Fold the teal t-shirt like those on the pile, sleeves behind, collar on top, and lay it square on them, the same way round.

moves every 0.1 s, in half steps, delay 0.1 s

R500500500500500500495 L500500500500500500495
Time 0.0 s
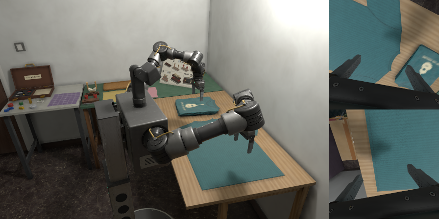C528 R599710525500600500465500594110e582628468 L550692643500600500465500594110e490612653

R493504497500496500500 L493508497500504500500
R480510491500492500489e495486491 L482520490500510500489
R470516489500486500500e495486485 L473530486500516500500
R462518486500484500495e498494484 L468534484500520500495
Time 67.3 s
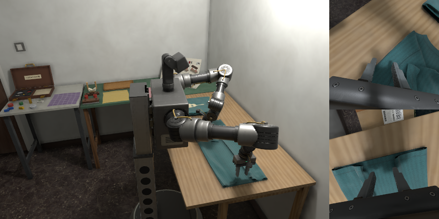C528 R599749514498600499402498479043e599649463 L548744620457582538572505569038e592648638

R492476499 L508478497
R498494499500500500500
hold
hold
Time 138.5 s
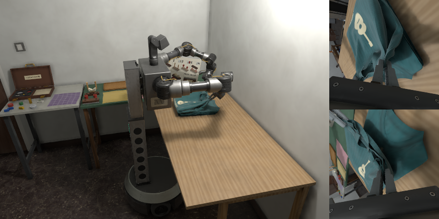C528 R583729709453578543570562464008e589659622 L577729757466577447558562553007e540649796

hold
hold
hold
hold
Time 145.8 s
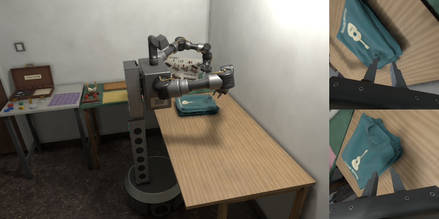C528 R590713693476587544585540466030e587644603 L580714774489587452573540555030e526639807

R472446495499488482500 L471444496503512484500
R482450497501488483500 L479452498504512484500
R489456495500490485500 L487456501504510484500
R492460494500490485500 L491458501502510486500
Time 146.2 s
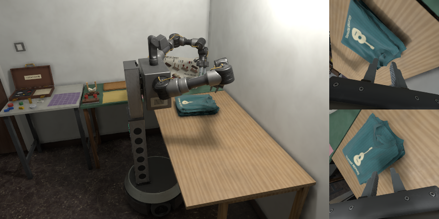C528 R585702692485589543592528474030e585635601 L574703773496589455582529550030e515633814

R491462496500490485500 L491462501502510486500
R493466497501490487500 L490466502504510486500
R493468497501492487500 L492470503503508488500
R495474496500494489500 L494474504502506490500
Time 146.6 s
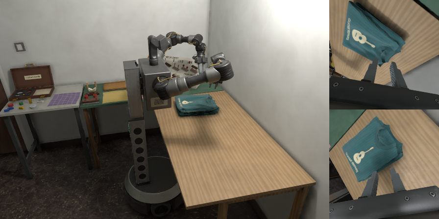C528 R583694691492590542596518480030e582627600 L572694774503590457588518544030e508629816

R496478494499494491500 L497478503501506492500
R498488495500496496500 L497486503
hold
hold
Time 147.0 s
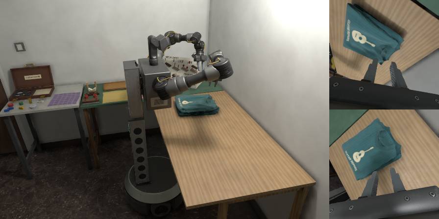C528 R583691690494591542598514483030e581625599 L571691774505591458590514542030e506628817

hold
R495504502498496499511 L499504497503504499511
R490510502497492497523 L493510495503508497523
R482518506497488497500 L484518491505512498500
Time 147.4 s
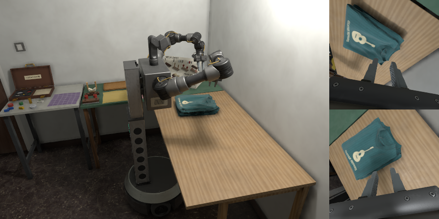C528 R582692690494591541598513485030e581625599 L571692774505591459590513541032e506628817

R475526509497486497530 L475526487505512498525
R462536512495486496500 L467536482505514498500
R453544515493484495513 L456544475506516496512e484514513
R444550520493482495500 L450550470506518496500e486514512
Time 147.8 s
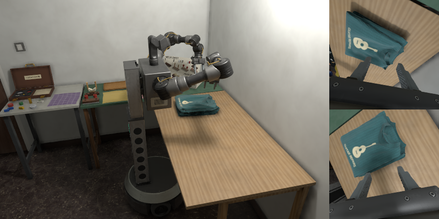C528 R575699693493593537599510495076e582627605 L565699770503593462595510531076e504631819

R439552520493482495511 L447552467508518497511
R441552521493480495500 L447552467508518497500
R446552521493480495511 L450550468508520497512
R448550521493480495500e500512563 L453550467508520497500
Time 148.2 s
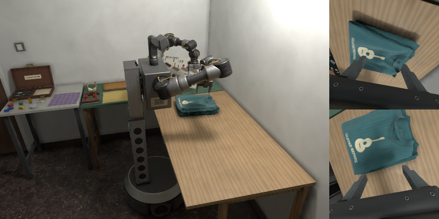C528 R565709696492594532600506507094e584629613 L555709764501594467598506521094e503633820

R449546522493480495512 L457546469508520497511
R449544524494480493500 L458544467506520496500
R448544526494480493500 L456544464506520496500
R451544525493482495500 L458544465508518497500
